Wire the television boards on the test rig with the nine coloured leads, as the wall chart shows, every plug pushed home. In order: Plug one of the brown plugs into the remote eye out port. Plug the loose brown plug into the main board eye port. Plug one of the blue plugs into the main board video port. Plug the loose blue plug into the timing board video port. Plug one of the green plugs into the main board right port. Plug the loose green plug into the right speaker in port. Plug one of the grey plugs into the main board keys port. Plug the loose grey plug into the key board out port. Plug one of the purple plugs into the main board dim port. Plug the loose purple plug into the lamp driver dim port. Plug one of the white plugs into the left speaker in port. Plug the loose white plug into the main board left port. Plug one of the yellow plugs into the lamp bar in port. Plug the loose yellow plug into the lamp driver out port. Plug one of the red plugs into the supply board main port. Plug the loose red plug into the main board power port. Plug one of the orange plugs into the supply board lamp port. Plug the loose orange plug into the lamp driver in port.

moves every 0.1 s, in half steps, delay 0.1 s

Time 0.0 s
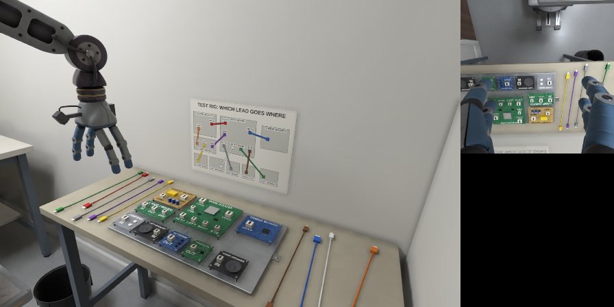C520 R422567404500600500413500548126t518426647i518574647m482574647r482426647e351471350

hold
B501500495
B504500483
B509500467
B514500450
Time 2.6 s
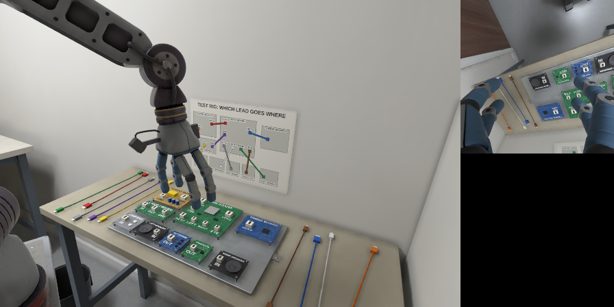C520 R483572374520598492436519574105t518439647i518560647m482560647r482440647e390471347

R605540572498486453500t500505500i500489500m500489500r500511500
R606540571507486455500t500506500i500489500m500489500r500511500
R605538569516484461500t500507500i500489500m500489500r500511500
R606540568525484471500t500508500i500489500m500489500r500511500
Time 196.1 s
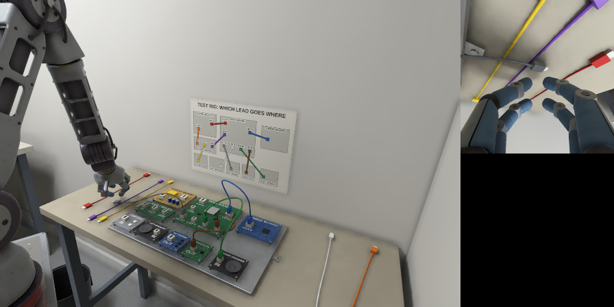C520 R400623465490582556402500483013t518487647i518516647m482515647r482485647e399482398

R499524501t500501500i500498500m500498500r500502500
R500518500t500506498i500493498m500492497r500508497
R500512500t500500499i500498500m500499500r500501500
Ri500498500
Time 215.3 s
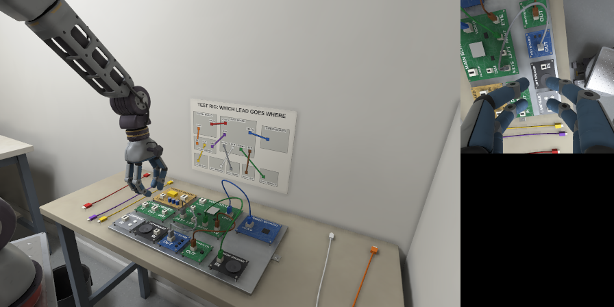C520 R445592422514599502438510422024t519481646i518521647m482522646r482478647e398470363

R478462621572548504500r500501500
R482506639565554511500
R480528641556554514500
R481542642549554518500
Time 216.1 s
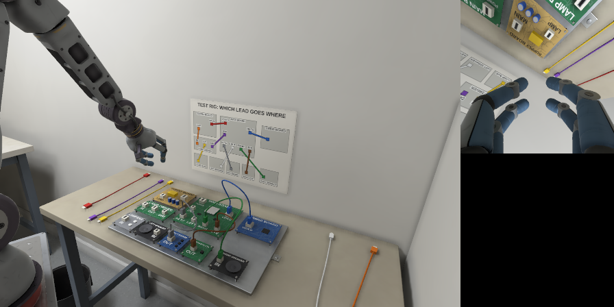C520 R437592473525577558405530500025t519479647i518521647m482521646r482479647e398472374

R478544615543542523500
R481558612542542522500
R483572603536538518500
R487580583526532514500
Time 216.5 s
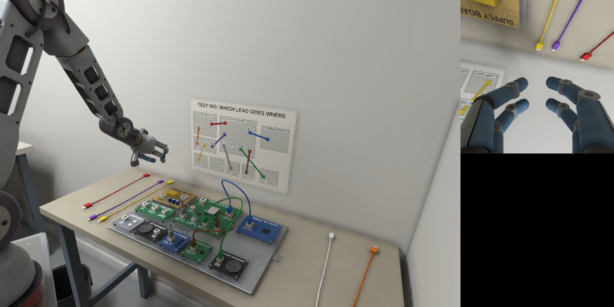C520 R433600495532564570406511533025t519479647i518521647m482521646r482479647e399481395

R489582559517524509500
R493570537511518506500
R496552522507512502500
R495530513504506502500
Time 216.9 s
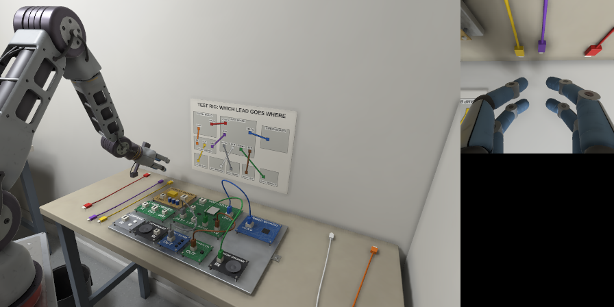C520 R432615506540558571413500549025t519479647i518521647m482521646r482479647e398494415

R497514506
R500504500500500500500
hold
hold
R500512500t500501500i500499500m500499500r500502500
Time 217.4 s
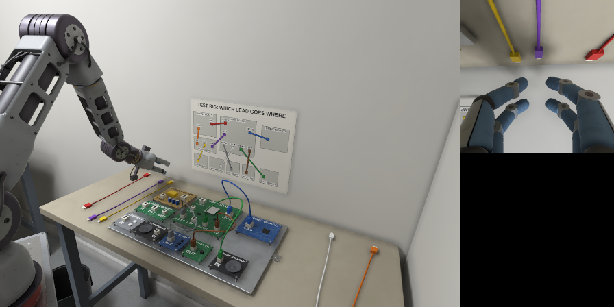C520 R431617507541557571413500550025t519479647i518521647m482521646r482479647e398497418

R497522500t500503499i500495499m500497499r500504499
R494534500501502501500t500507498i500489496m500490497r500510497
R493534498t500501500i500498499m500499500r500502500
R494540497t500498501i500503501r500498501
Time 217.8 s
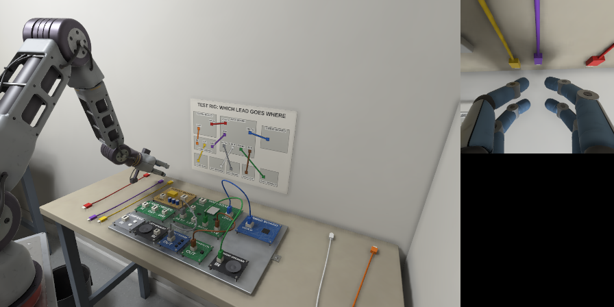C520 R431621507541557571414500550018t519482646i518517646m482518645r482483646e398500421

R497536497500502500500
R499530499
R499516501
R500508500
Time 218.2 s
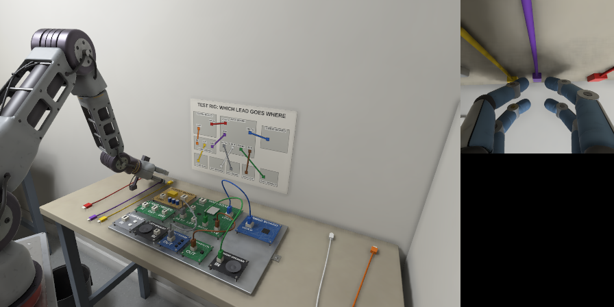C520 R430628506542557570414499552022t519481647i518519647m482519646r482481646e398505425

hold
hold
R501500501t500504500i500496500m500498501r500503500
R500500503t500505500i500495500m500496501r500505500
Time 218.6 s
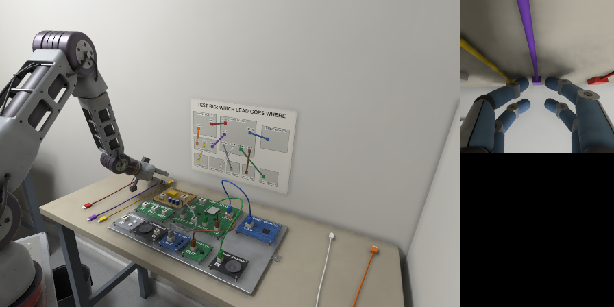C520 R430629506542557570414499552023t518481647i518520647m482519646r482481647e398506426

Rt500505500i500495500
Rt500505500i500494500m500494500r500505500
R501502501t500505500i500494500m500494500r500505500
Rt500505500i500494500m500494500r500505500
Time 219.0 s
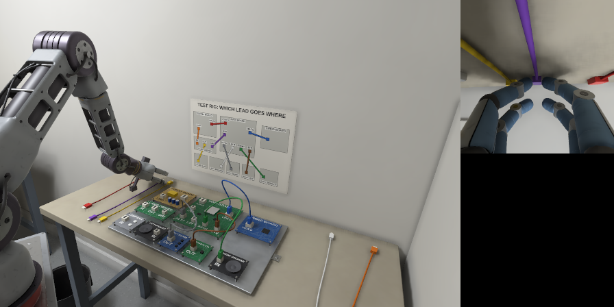C520 R430629507542557570414499552011t518487647i518514647m482514647r482486647e398506426

Rt500500499i500499500m500494500r500505500
Rt500500499i500500499m500494499r500505500
R500502500m500494499r500505500
Rt500502499i500496499m500498499r500501499
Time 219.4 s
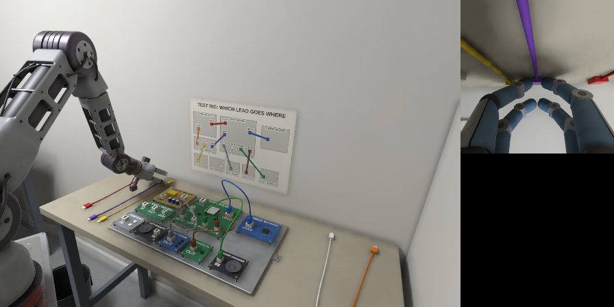C520 R430629507542557570414499552011t518486647i518514647m482507647r482492647e398506426

Rt500516493i500476489m500479489r500520489
Rt500529483i500459473m500463472r500537472
Rt500533479i500455466m500459465r500541466
Rt500527485i500462475m500466475r500534476
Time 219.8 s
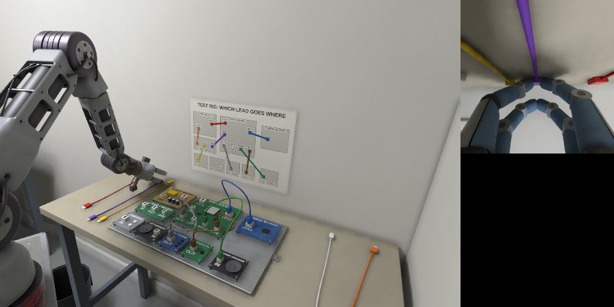C520 R430629507542557570414499552006t518489646i518511646m482504645r482494645e398506426

Rt500520490i500470483m500474483r500526484
Rt500517492i500474486m500478487r500522487
hold
hold
R501504501
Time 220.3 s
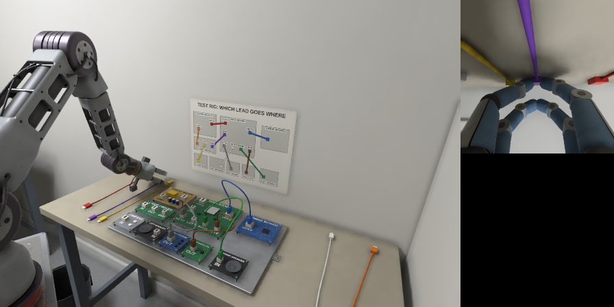C520 R430629507542557570414499552007t518488646i518511646m482504645r482494645e398506426

hold
R501504501t500520490i500471484m500475484r500525485
Rt500523487i500467480m500470480r500530481
Rt500527484i500462475m500466475r500534476
Rt500530482i500458471m500463471r500538472
Rt500531480i500456468m500478486r500523486
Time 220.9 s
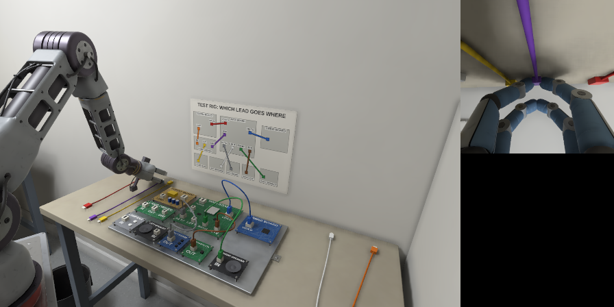C520 R430629507542557570414499552006t518489646i518511646m482504645r482494645e398506426

Rm500511500r500488501
hold
Rm500512501r500487501
Rm500515502r500485502
Rm500515502r500488501
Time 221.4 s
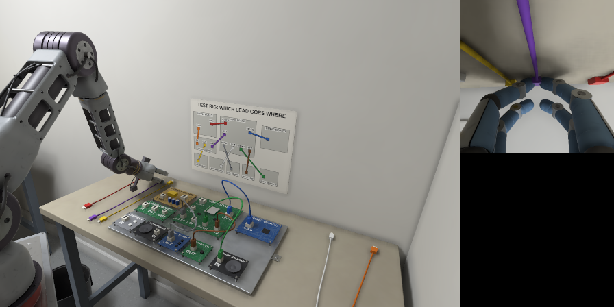C520 R430629507542557570414499552006t518489645i518511646m482513645r482485646e398506426

hold
hold
hold
hold
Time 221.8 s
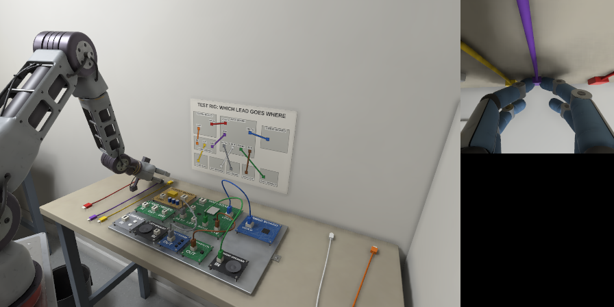C520 R430629507542557570414499552006t518489645i518511646m482526647r482473647e398506426

Rt500517492i500475487
Rt500499500i500499500m500499500
Ri500500501m500500499
Ri500501500m500501500r500499500
Rt500501499m500502500r500498500
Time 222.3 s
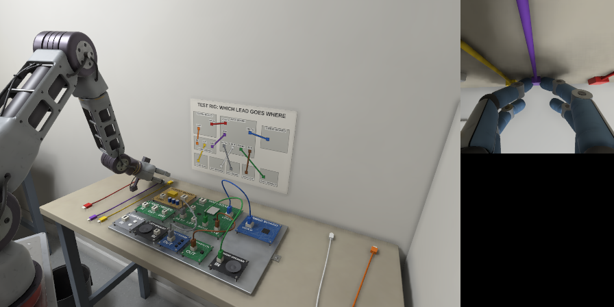C520 R430629507542557570414499552009t518486646i518511646m482527647r482473647e398506426

Rt500501499i500502500
Rt500496499i500506500m500505500r500495500
Rt500487500i500516501m500508500r500492500
Rt500482500i500523500m500509500r500491500
Rt501482500i500524500m500506500r500494500
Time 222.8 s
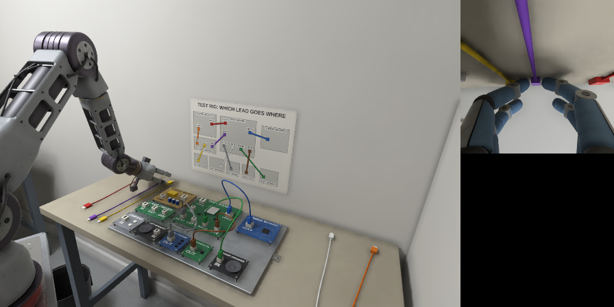C520 R430630507542557570414499552023t518479646i518517645m482533646r482467647e398506426

Rt501487500i500521500m500502500r500498500
Rt501495501i500509501m500498500r500502500
Rt500502501i500499501m500495500r500505500
hold
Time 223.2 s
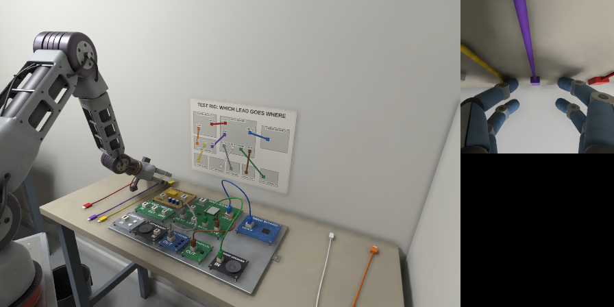C520 R430629507542557570414499552056t519466646i518538646m482536646r482464647e398506426

Rt500504501m500495500r500505500
Ri500495500r500504500
hold
Ri500495500
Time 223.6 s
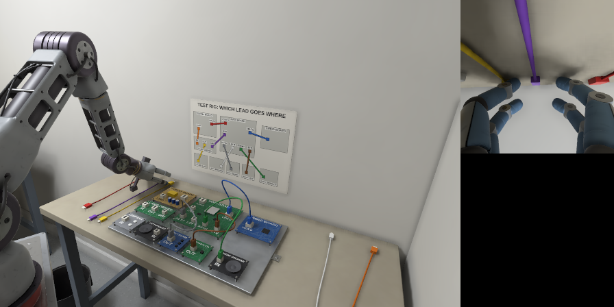C520 R430629507542557570414499552050t518468647i518534646m482531647r482469647e398506426

Rt500505499i500495500m500494499r500506499
Rt500514496i500483496m500482495r500518495
Rt500521494i500473492m500472491r500528491
Rt500512497i500479495m500483495r500517495
R500496500t500501500i500493499m500498500r500502500
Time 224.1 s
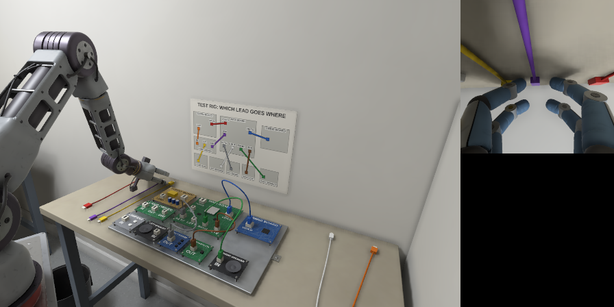C520 R430630507542557570414499552024t518481644i518520643m482516643r482484643e398506426

R500486500t500486505i500516506m500519507r500481507
R500472500t500481504i500523506m500521506r500478506
R500460500t500487503i500517504
R500454500t500496500i500507501m500508501
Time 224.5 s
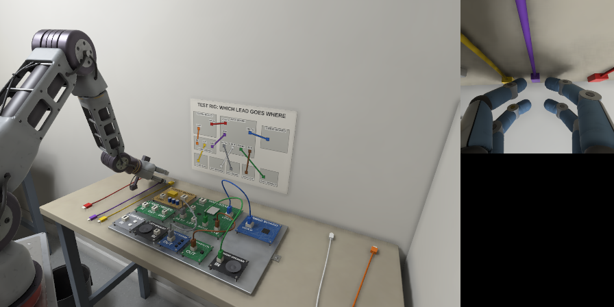C520 R430627507542557570414499552034t518474647i518524646m482522646r482478646e398504425

R500456500i500500499r500497500
R500468500
R500484500
hold
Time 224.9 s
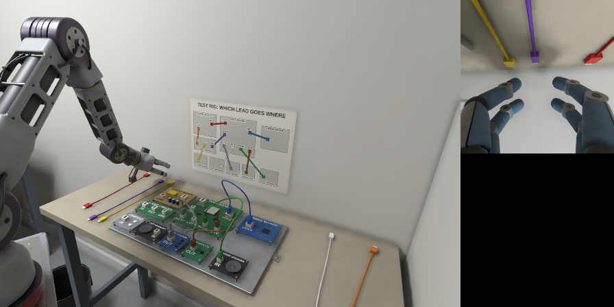C520 R430619507542557570414499552044t518470647i518530646m482529647r482470647e397498420

hold
R500510500500498500500t500502500i500499500m500498500r500502500
R501522499499494501500t500505500i500495500m500495500r500505500
R501532499499492501500t500508500i500492500r500509500
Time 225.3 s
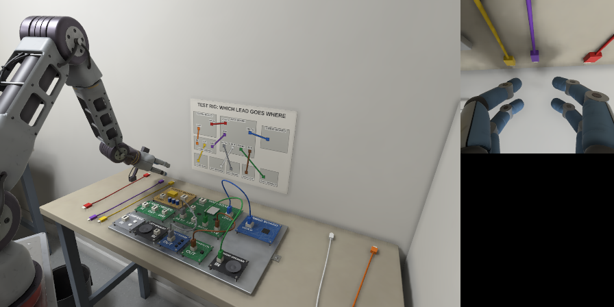C520 R430620507541558571414499551043t518471647i518530646m482529647r482471647e397498420

R500534497t500505500i500490500m500495500r500505500
R500538497500494500500t500505500i500496500m500495500r500505500
R500534497t500504500i500496500m500495500r500504500
R501528499t500509497i500489496m500487496r500513496
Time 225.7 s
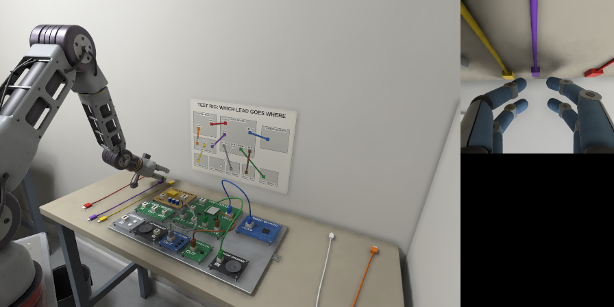C520 R430627507538558572412499547027t518478647i518521646m482523647r482478647e399502423

R499516501t500501500i500499500m500499500r500501500
Rt500504499i500494499m500493498r500507498
R500502500t500497502i500504502m500504502r500496502
Rr500497501
hold
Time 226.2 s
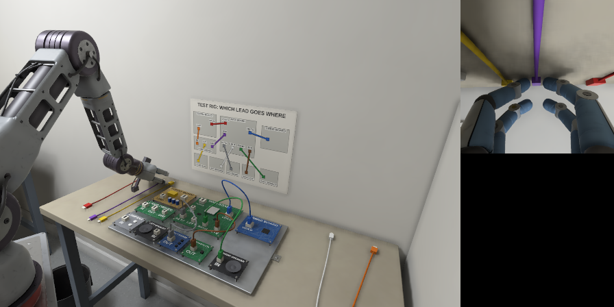C520 R430629507538558572412499547017t518483646i518516645m482516645r482485645e400505425

Ri500504502
Rt501503500i500498501m500496500r500503500
R503502503t501505500i500496501m500495500r500504500
Rm500495500
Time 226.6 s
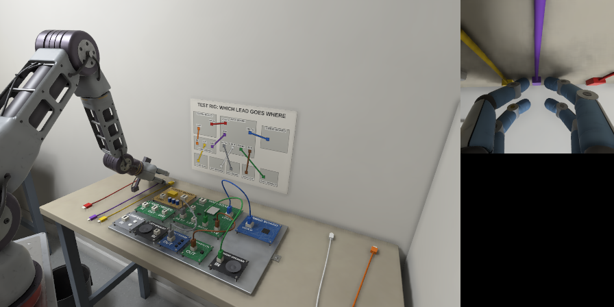C520 R430629507537558572412499547019t518482647i518518647m482518647r482482646e400505425

R503504503t500505500i500495500m500495500r500504500
Rt500505500i500494500m500495500r500504500
Rt500505500i500494500m500495500r500504500
Rt500500499i500499500m500495500r500504501
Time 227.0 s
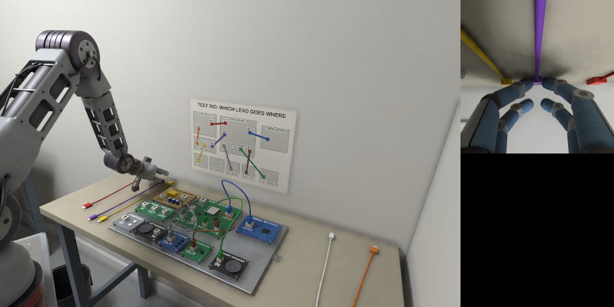C520 R431629507537558572411499547010t518488647i518514647m482512647r482487646e400505425

Rt500499499m500495500r500504500
Rm500495500r500505500
Rm500496500r500506500
Ri500498499m500499499r500501499
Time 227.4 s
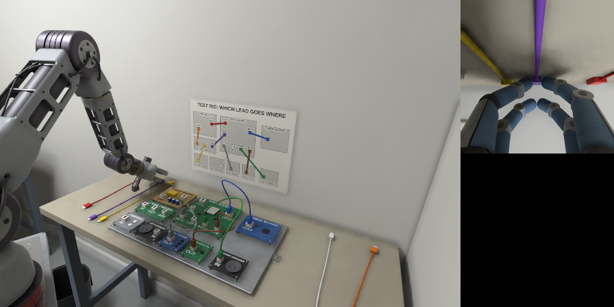C520 R431629507537558572411499547012t518486647i518514647m482507647r482491647e400505425

Rt500515493i500477489m500479488r500520488
Rt500528484i500460474m500462472r500537473
Rt500536475i500451460m500454457r500546459
Rt500535476i500453461m500455459r500544461
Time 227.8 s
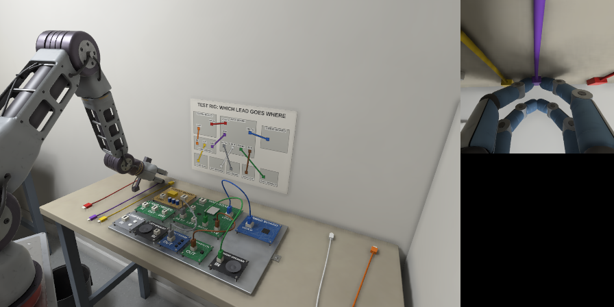C520 R431629507537558572412499547006t518489645i518511646m482504645r482494645e400505426

hold
Rt500533477
Rm500470479r500529481
Rm500509500r500489501
Rm500511500r500488501
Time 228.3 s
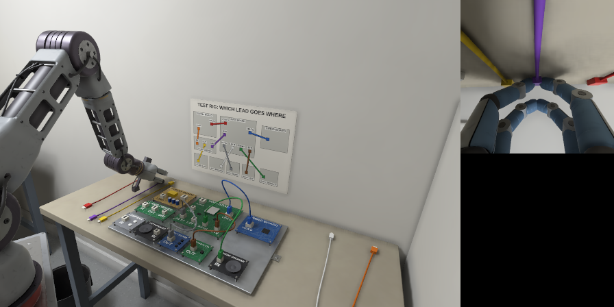C520 R431629507537558572412499547006t518490645i518511646m482504645r482494645e400505426

Rm500512501r500487501
Rm500514502r500485502
Rm500515501r500487501
Rt500533478m500513501
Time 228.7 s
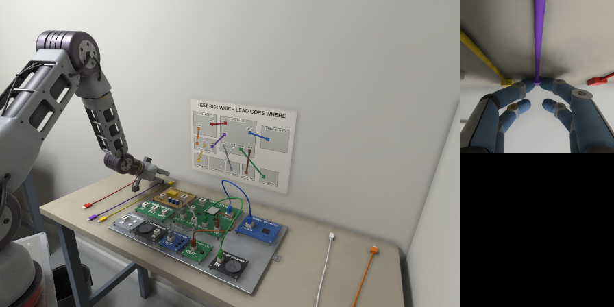C520 R431629507537558572412499547006t518490645i518511646m482517646r482480646e400505426

hold
hold
hold
R499494499
R497486494
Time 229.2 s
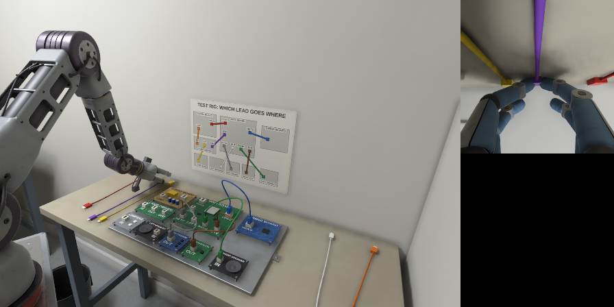C520 R431629507537558572412499547006t518490645i518511646m482528647r482472647e400505426

R495470491503500500500
R495456488506498500500
R493436487507496505500
R495422483507496513500
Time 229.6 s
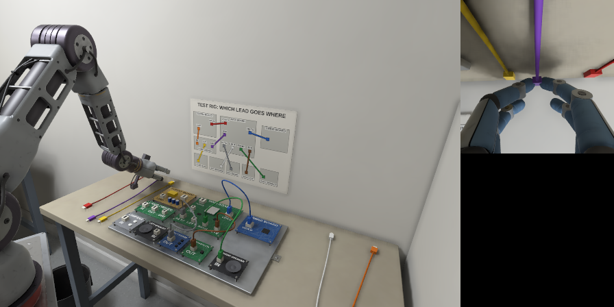C520 R430624506537557574411498546006t518490645i518511646m482528647r482472647e400501422

R495404483506492524500
R497392481503490533500
R497388481497490530500
R492392483491490522500
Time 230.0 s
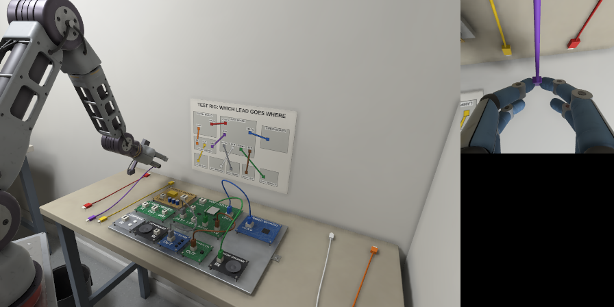C520 R429606503525558577410483541006t518490645i518511646m482528647r482472647e401488406

R492392486487494512500
R491386484484498501500
R488384484485500492500
R486396485485502489500
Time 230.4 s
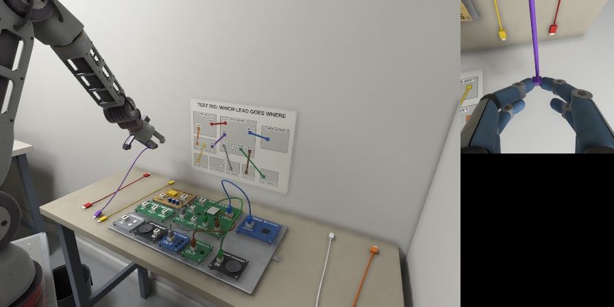C520 R427584499516566573411478539006t518490645i518511646m482528647r482472647e398476387

R488416490485504492500
R492436491483506494500
R493448493483510496500
R497458494482520498500
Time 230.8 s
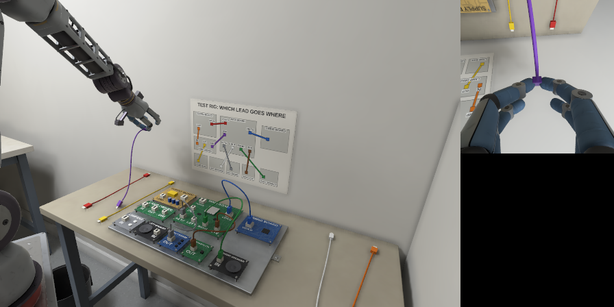C520 R425566496522572565411488543006t518490645i518511646m482528647r482472647e393472375

R499464496483532499500
R500468494484542501500
R500470492486550502500
R498474489488556505500
